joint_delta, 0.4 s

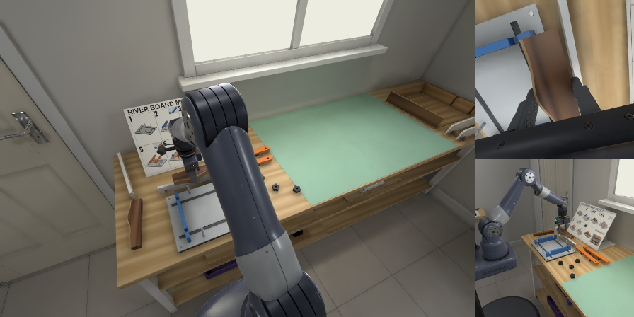R joints -5 49 73 0 58 97, 586 49 885, 1 0 -100, 100 -3 1, 49. Torso joints 496. Base. Camera 15 119 1524, 64 -30 -71, -42 -91 0

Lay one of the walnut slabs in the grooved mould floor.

R493443662500399507490 B500500500
